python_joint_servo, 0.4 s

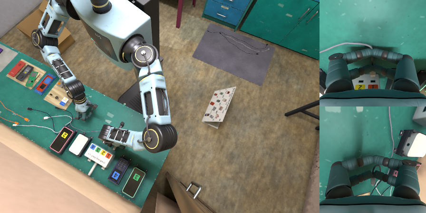R joints 49 24 -90 105 31 -69 58, 399 22 837, 32 23 -92, 81 44 39, 0, tips 19 -5 109, 19 6 110, -19 9 107, -19 -8 107. L joints 81 58 -124 112 64 -55 -10, 369 259 812, 2 2 -100, -27 96 2, 0, tips 19 4 110, 19 -7 110, -19 -6 107, -19 6 107. Torso joints 775. Base. Camera 291 514 1774, -23 -23 -95, -69 72 -1
right.servo_j([0.851, 0.426, -1.566, 1.832, 0.541, -1.201, 1.014])
right.gripper.move(0.000)
right.move_thumb(0.019, -0.005, 0.109)
right.move_index(0.019, 0.006, 0.110)
right.move_middle(-0.019, 0.009, 0.107)
right.move_ring(-0.019, -0.008, 0.107)
left.servo_j([1.408, 1.010, -2.164, 1.949, 1.121, -0.955, -0.170])
left.gripper.move(0.000)
left.move_thumb(0.019, 0.004, 0.110)
left.move_index(0.019, -0.007, 0.110)
left.move_middle(-0.019, -0.006, 0.107)
left.move_ring(-0.019, 0.006, 0.107)
torso.move(0.775)
base.move(0.000, 0.000, 0.000)

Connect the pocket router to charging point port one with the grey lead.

right.servo_j([1.024, 0.233, -1.660, 1.625, 0.840, -1.250, 0.378])
right.move_thumb(0.019, 0.000, 0.105)
right.move_index(0.019, -0.002, 0.104)
right.move_middle(-0.019, 0.005, 0.105)
right.move_ring(-0.019, -0.005, 0.105)
left.servo_j([1.408, 1.010, -2.164, 1.950, 1.120, -0.955, -0.169])
left.move_thumb(0.019, -0.004, 0.104)
left.move_index(0.019, 0.005, 0.101)
left.move_middle(-0.019, 0.000, 0.102)
left.move_ring(-0.019, 0.000, 0.102)
base.move(0.000, 0.000, -0.001)
